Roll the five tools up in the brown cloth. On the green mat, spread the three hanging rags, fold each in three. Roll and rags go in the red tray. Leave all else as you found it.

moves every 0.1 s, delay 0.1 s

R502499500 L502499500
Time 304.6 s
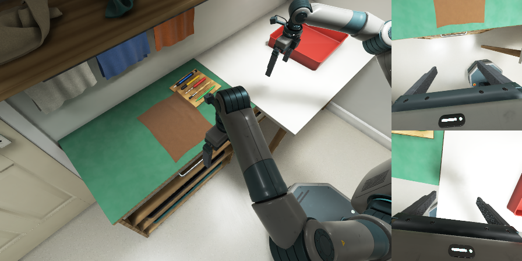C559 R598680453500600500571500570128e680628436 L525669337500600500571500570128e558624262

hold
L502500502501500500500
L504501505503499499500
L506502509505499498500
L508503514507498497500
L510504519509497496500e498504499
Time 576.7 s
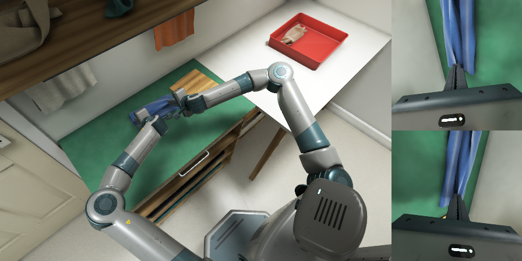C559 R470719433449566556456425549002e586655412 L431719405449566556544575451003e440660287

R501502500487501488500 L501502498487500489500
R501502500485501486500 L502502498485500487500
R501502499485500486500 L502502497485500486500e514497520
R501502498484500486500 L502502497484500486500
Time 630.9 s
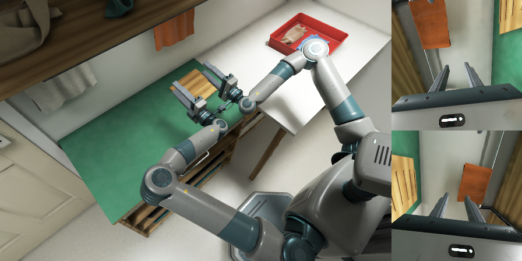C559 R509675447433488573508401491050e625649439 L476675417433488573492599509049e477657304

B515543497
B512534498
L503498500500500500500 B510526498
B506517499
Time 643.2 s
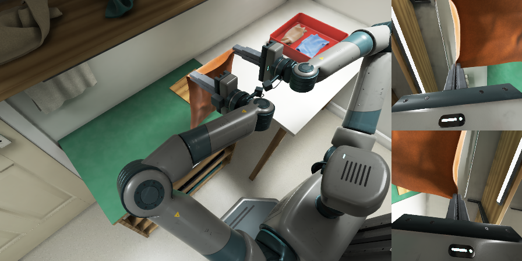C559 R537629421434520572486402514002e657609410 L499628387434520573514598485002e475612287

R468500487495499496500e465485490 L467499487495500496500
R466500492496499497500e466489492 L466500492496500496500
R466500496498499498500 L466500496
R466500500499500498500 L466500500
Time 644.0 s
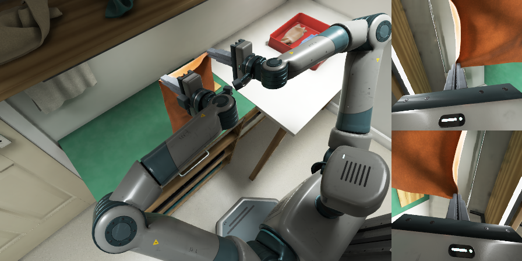C559 R513629418436530570480405522002e633602405 L475629384436530571520595478002e463621273

R467500507e469502497 L467500507
R467500506e470502497 L466500507499500499500
R467500506499500500500e470503497 L466500507
R467500506499499499500e469505498 L467500507499500499500
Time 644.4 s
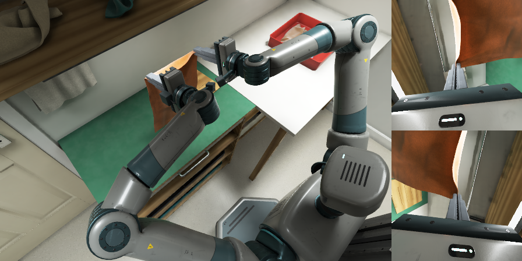C559 R501630421436531570479405523002e623603405 L463629386436532570521595477002e459626271

R467501507e469506498 L467501507
R467501509499500499500e470507498 L468501508499500499500
R468501510e470508498 L469501510
R470501511499500500500e472510498 L470501511499500499500
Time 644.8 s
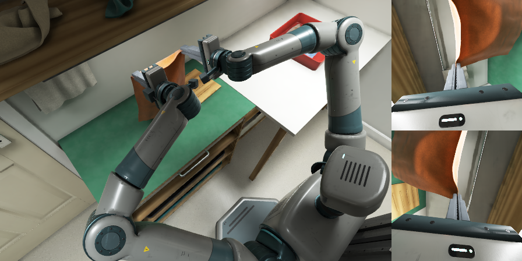C559 R489630423436533570477406524002e613604403 L451630389437533570523594475002e457630269

R473501513e475510499 L472502513
R476502514499499500500 L475502514
R478502515 L478502515499500500500
R479503516499500499500 L480503516
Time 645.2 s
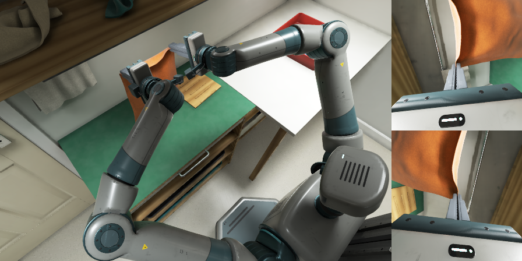C559 R479631428437534569477406525002e604607402 L441631393437535569524594474002e456633271

R480503517 L481503517499500499500
R481503518 L481503518
R481503518499500500500 L481503518
R482503518 L481503518499500500500
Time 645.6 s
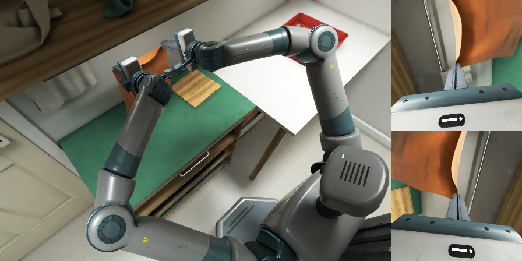C559 R471633433437536569475407526002e597611403 L433632399438537569525593473002e456635275

R482503517 L482503518
R484502514500500500500e482510498 L485502515
R488501512 L488502511
L494500506500500500500
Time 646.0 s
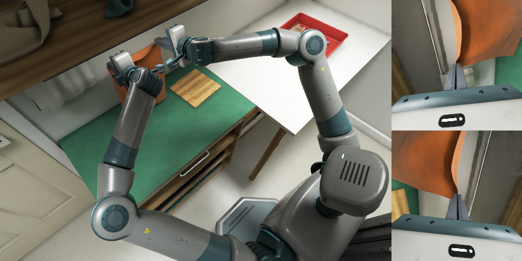C559 R464634440437537569475407527002e591615403 L426634406438538569525593472002e456637280

hold
R501499501
hold
L501499500
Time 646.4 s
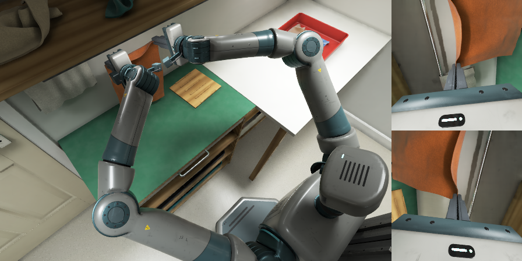C559 R462634441437537569475407527002e590615403 L425634407438538569525593472002e456637281

hold
hold
hold
R503499500 L503498501
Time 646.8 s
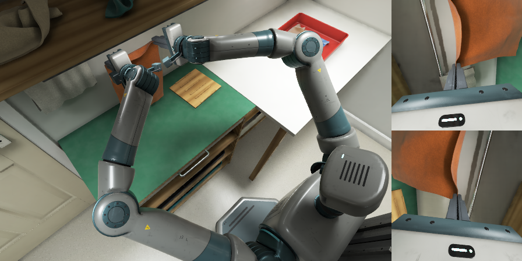C559 R462634442437537569475407527002e590615403 L424634407438538569525593472002e456637282

R504499500
hold
hold
hold
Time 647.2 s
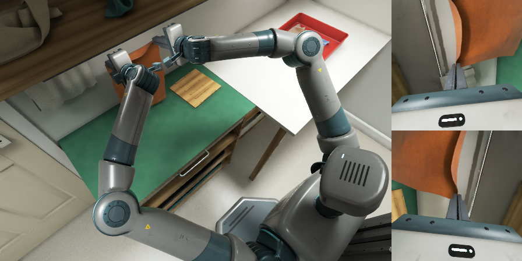C559 R463634442437537569475407527002e590615403 L425634408438538569525593472002e456637282

R501499500
hold
hold
hold
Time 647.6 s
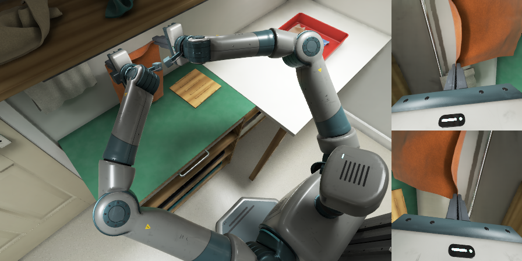C559 R463634442437537569475407527002e590615403 L425634408438538569525593472002e456637282

hold
hold
hold
hold
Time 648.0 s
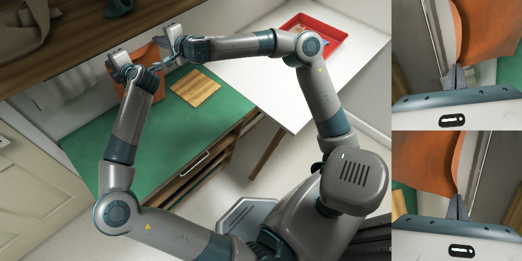C559 R463634442437537569475407527002e590615403 L425634408438538569525593472002e456637282

hold
hold
hold
hold
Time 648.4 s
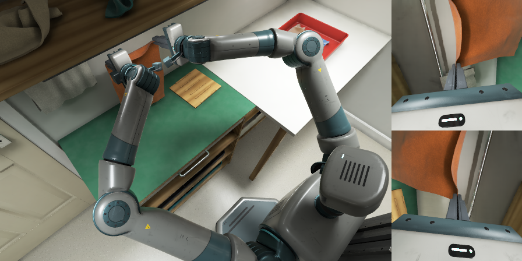C559 R463634442437537569475407527002e590615403 L425634408438538569525593472002e456637282

hold
hold
hold
hold
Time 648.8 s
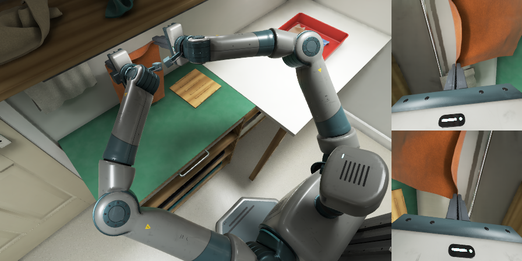C559 R463634442437537569475407527002e590615403 L425634408438538569525593472002e456637282

R500499502499500499500 L500499502500500499500
R497499505 L497499505499500499500
R493500509498500498500 L493500509498500498500
R490500513497500498500 L490500512498500498500
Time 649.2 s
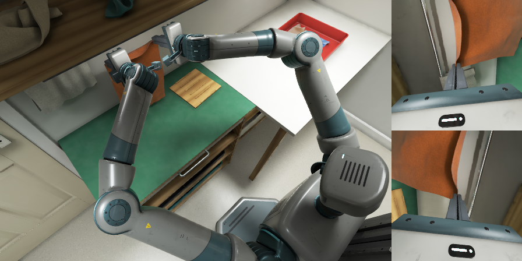C559 R462634443438538568474408528002e589616403 L424634409438539568526592471002e457637283

R488500515497500498500 L489501513498500498500
R489501514497500498500 L490501513498500498500
R492505510497500497500 L493505509497500498500
R497510505497500497500 L497510505497500497500
